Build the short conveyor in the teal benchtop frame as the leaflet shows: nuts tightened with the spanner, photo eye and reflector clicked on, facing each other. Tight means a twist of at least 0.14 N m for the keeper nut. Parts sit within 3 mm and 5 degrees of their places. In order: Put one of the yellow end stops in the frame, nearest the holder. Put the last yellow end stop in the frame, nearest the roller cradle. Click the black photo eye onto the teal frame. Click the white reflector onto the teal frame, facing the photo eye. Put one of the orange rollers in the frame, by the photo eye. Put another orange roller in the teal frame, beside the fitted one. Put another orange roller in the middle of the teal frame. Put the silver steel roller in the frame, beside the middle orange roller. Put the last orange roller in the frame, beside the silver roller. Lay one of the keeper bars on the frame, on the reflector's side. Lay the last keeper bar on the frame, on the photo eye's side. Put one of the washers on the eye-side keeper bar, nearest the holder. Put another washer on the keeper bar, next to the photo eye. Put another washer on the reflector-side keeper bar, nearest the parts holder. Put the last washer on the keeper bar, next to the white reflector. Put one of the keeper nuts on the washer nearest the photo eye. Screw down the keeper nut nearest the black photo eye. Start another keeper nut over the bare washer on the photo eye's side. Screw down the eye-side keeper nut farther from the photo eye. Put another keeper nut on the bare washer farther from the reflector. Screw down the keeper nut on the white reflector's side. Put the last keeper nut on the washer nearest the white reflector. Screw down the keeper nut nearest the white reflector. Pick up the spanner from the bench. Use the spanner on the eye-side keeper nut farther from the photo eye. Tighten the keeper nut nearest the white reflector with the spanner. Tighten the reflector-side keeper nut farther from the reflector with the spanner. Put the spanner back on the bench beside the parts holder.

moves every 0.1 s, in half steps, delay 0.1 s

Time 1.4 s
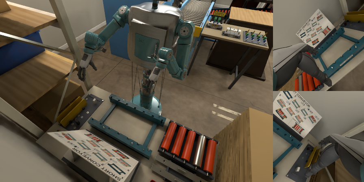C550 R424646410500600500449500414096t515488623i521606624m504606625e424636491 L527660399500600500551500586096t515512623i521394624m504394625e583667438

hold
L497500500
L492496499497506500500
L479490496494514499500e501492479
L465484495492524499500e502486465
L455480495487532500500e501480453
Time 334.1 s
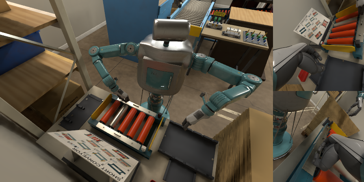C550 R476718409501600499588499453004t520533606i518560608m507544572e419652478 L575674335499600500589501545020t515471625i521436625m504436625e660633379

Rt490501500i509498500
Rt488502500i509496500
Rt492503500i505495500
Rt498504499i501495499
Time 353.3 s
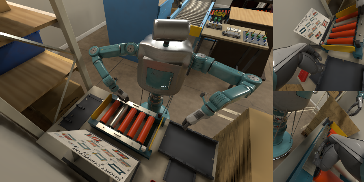C550 R475718408500600499588499453002t519534607i519557609m507544572e419652478 L575674335499600500589501545020t515471625i521436625m504436625e660633379

Rt500498499i500504499
Rt495499500i504502500
Rt490501500i509498500
Rt488502500i509496500
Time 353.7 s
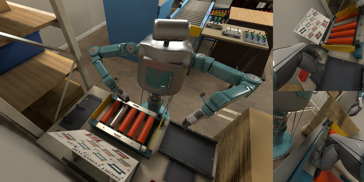C550 R476718409500600499588499453007t519531606i519562608m507544572e420652478 L575674335499600500589501545020t515471625i521436625m504436625e660633379

Rt492503500i506496500
Rt498504499i501495499
Rt503506499i497493498
Rt505507499i496493498
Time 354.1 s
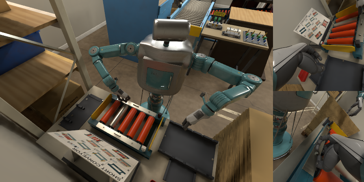C550 R476718409500600499588499453001t508534606i528557608m507544572e420652478 L575674335499600500589501545020t515471625i521436625m504436625e660633379

Rt505504500
Rt505504499i497496498
Rt505503498i496497498
Rt506503498
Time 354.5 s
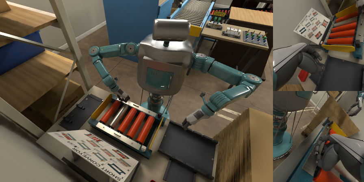C550 R476718409500600499588499453000t511536607i526554608m507544572e419652478 L575674335499600500589501545020t515471625i521436625m504436625e660633379

Rt506503498i495497498
Rt507503498i496497498
Rt506504498i496497498
Rt506505498
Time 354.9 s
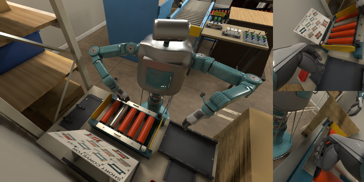C550 R476718408500600499588499453001t515534607i521556609m507544572e420652478 L575674335499600500589501545020t515471625i521436625m504436625e660633379

hold
Rt503499499i500502499
Rt503498499i500505500
Rt501498499
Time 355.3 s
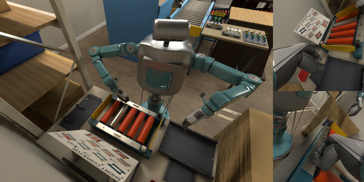C550 R475718408500600499588499453002t519533607i518557609m507544572e419652478 L575674335499600500589501545020t515471625i521436625m504436625e660633379

Rt497499500i502503500
Rt492500500i507500500
Rt489502500i510497499
Rt490503500i507496500
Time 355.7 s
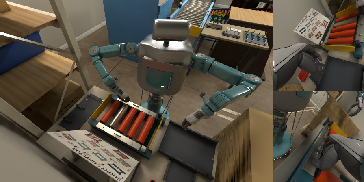C550 R476718409500600499588499453006t517532606i521562608m507544572e420652478 L575674335499600500589501545020t515471625i521436625m504436625e660633379

Rt495504500i502495500
R500502500t501505499i498494499
Rt504506499i496493498
Rt505505499
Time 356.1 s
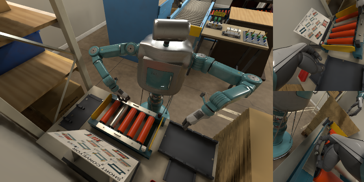C550 R476718409500600499588499453000t508535606i527556608m507544572e420652478 L575674335499600500589501545020t515471625i521436625m504436625e660633379

hold
Rt505503499i497497498
Rt506503498
Rt507503498i496497498
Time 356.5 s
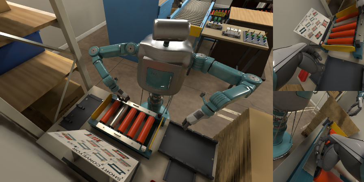C550 R476718409500600499588499453000t510536606i525555608m507544572e420652478 L575674335499600500589501545020t515471625i521436625m504436625e660633379

Rt507503498i496497498
Rt507504498i496497498
Ri497496498
Rt505505498
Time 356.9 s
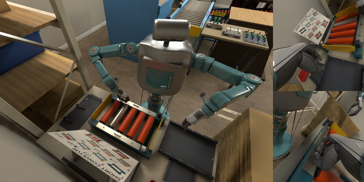C550 R475718408500600499588499453001t516534607i521557609m507544572e420652478 L575674335499600500589501545020t515471625i521436625m504436625e660633379

Rt503499499i499501499
Rt503499499i499504499
Rt502498499i499505500
Rt499498499i501503500
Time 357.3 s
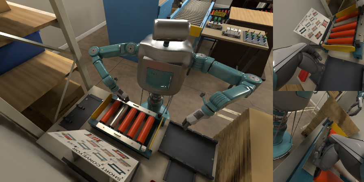C550 R475718409500600499588499453004t520533606i518559608m507544572e420652478 L575674335499600500589501545020t515471625i521436625m504436625e660633379

Rt494499500i506501500
Rt489501500i509498500
Rt489503500i509497500
Rt493503500i504496500
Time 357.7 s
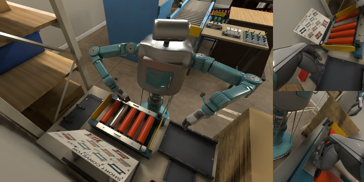C550 R476718409500600499588499453006t515531606i524561608m507544572e420652478 L575674335499600500589501545020t515471625i521436625m504436625e660633379

Rt499505500i500494499
Rt504507499i497493498
Rt505507499i496493498
Rt505504499i497496499
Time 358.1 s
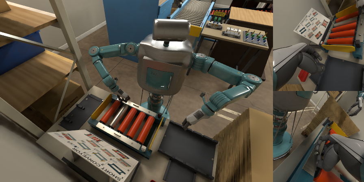C550 R476718409500600499588499453000t509536606i527555608m507544572e420652478 L575674335499600500589501545020t515471625i521436625m504436625e660633379

hold
Rt505503498i497497498
Rt506503498i496497498
Rt507503498i496497498
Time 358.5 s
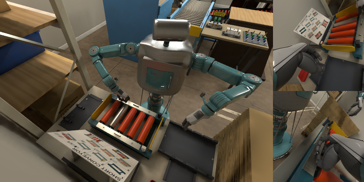C550 R476718409500600499588499453000t511536607i525555608m507544572e420652478 L575674335499600500589501545020t515471625i521436625m504436625e660633379

Rt507504498i496497498
Rt506504497i496497497
Rt505505497
Ri499496498
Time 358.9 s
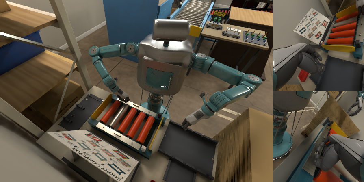C550 R475718408500600499588499453001t517534607i520557609m507544572e420652478 L575674335499600500589501545020t515471625i521436625m504436625e660633379

Rt503499499i500502500
Rt502498499i499505500
Rt501498500
Rt496499500i504503500
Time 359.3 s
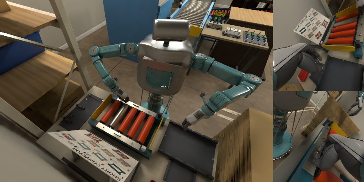C550 R475718409500600499588499453004t520533606i518559608m507544572e420652478 L575674335499600500589501545020t515471625i521436625m504436625e660633379

Rt491500500i508499500
Rt488502500i510496500
Rt491503500
Rt497504499i502495499
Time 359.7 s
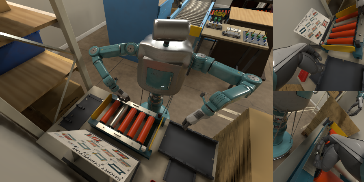C550 R476718409500600499588499453005t512532606i526560608m507544572e420652478 L575674335499600500589501545020t515471625i521436625m504436625e660633379

Rt503506499i498494498
Rt505507499i496493498
Rt505505500
Ri497496499
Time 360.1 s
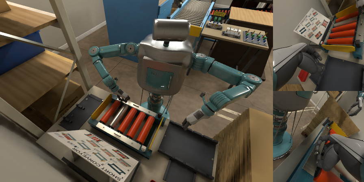C550 R476718409500600499588499453000t510536606i527555607m507544572e420652478 L575674335499600500589501545020t515471625i521436625m504436625e660633379

Rt505503498i497497498
Rt506503498i496497498
Ri495497498
Rt506503498i495497498
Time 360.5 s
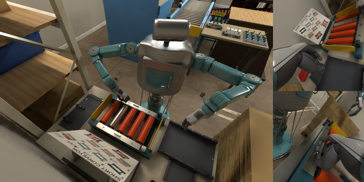C550 R476718409500600499588499453000t512536607i525555608m507544572e420652478 L575674335499600500589501545020t515471625i521436625m504436625e660633379

Rt506504498
Rt506505497i498496498
Rt505505497
Rt503499499i499501499
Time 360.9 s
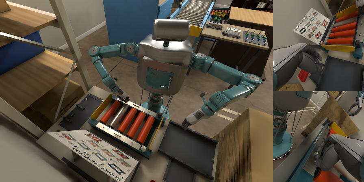C550 R475718409500600499588499453001t517534607i519557609m507544572e419652478 L575674335499600500589501545020t515471625i521436625m504436625e660633379

Rt502498499i499504499
Rt502498499i500505499
Rt498499500i502503500
Rt493500500i506501500
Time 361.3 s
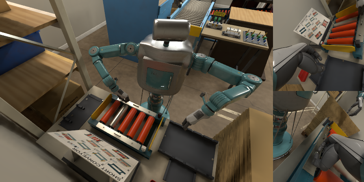C550 R476718409500600499588499453005t520532606i518560608m507544572e420652478 L575674335499600500589501545020t515471625i521436625m504436625e660633379

Rt489501500i510498500
Rt489502500i508497500
Rt495503500i504495500
Rt501505499i499494499
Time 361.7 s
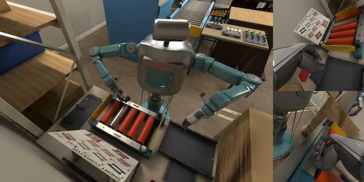C550 R476718409500600499588499453004t510533606i527560608m507544572e420652478 L575674335499600500589501545020t515471625i521436625m504436625e660633379

Rt504507499i496492499
Rt505506499i496494498
Rt505504499
Ri497497498
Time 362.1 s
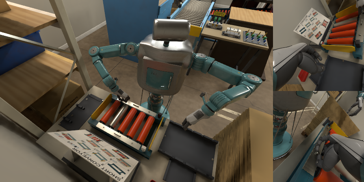C550 R476718409500600499588499453000t510536606i526554608m507544572e420652478 L575674335499600500589501545020t515471625i521436625m504436625e660633379

Rt505503498i496497498
Rt506503498i496498498
Rt506503498i496497498
Rt506504498i496497498
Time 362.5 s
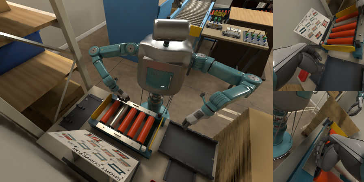C550 R476718409500600499588499453000t513535607i523556608m507544572e420652478 L575674335499600500589501545020t515471625i521436625m504436625e660633379

Rt506504498
hold
Rt503500499i499500499
Rt503499499i500503499
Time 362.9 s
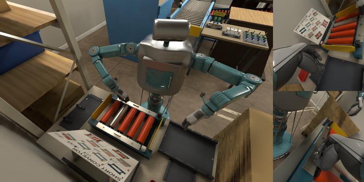C550 R475718409500600499588499453002t518534607i519557609m507544572e419652478 L575674335499600500589501545020t515471625i521436625m504436625e660633379

Rt502498499i499505500
Rt500498499i500504500
Rt495499500i504502500
Rt490501500i509498500
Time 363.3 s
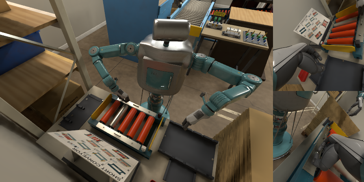C550 R476718409500600499588499453006t520532606i518561608m507544572e420652478 L575674335499600500589501545020t515471625i521436625m504436625e660633379

Rt489502500i510496500
Rt492503500i506496500
Rt498504500i501495499
Rt503506499i497493498
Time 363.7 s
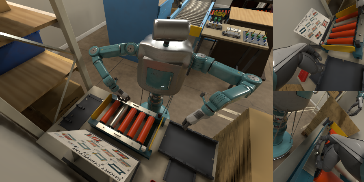C550 R476718409500600499588499453003t509533606i528559608m507544572e420652478 L575674335499600500589501545020t515471625i521436625m504436625e660633379

Rt505507499i496493498
Rt505504499
Ri497497499
Rt505503498i496497498
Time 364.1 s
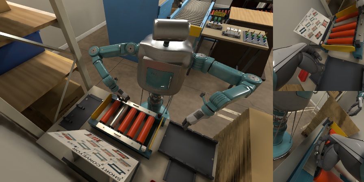C550 R476718409500600499588499453000t510537606i527554608m507544572e420652478 L575674335499600500589501545020t515471625i521436625m504436625e660633379

Rt506503498i496497498
Rt506503498i496497498
Rt507504498i496497498
Ri496497498
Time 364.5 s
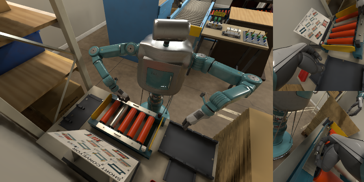C550 R476718409500600499588499453000t513535607i523556609m507544572e420652478 L575674335499600500589501545020t515471625i521436625m504436625e660633379

Rt506504498
hold
Rt503499499i500502499
Rt502498499i499505500
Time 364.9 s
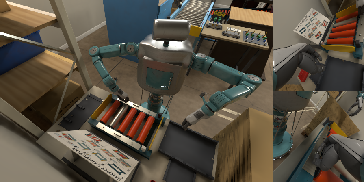C550 R475718409500600499588499453002t518534607i518557609m507544572e420652478 L575674335499600500589501545020t515471625i521436625m504436625e660633379

Rt501498499
Rt497499500i502503500
Rt492500500i507500500
Rt489502500i511497499
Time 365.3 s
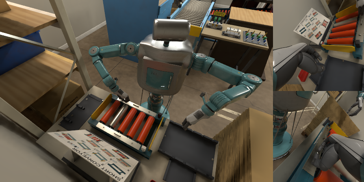C550 R476718409500600499588499453006t519532606i518562609m507544572e420652478 L575674335499600500589501545020t515471625i521436625m504436625e660633379

Rt491503500i508496500
Rt496504500i503495499
Rt501505499i498494499
Rt504507499i496493498
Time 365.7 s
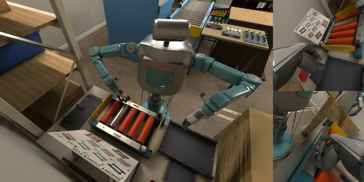C550 R476718409500600499588499453002t508534606i528558608m507544572e420652478 L575674335499600500589501545020t515471625i521436625m504436625e660633379

Rt505505499
Ri497496499
Rt505503498i496497498
Rt505503498
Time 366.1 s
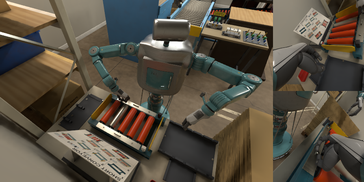C550 R476718409500600499588499453000t510536607i526555608m507544572e420652478 L575674335499600500589501545020t515471625i521436625m504436625e660633379

Rt506503498i496497498
Rt506503498i496497498
Rt507504498i496497498
hold
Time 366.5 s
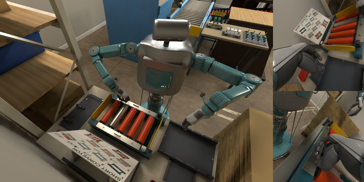C550 R476718409500600499588499453001t514534607i522556609m507544572e420652478 L575674335499600500589501545020t515471625i521436625m504436625e660633379

Rt505505498
Rt503499499i499501499
Ri499504499
Rt502498499i499505499
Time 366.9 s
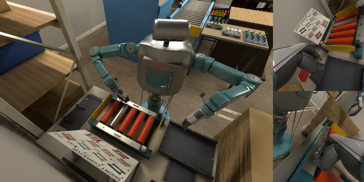C550 R475718408500600499588499453002t518533607i519557609m507544572e420652478 L575674335499600500589501545020t515471625i521436625m504436625e660633379

Rt499498499i501503500
Rt494499500i505501501
Rt490501500i510498500
Rt489503500i509496500
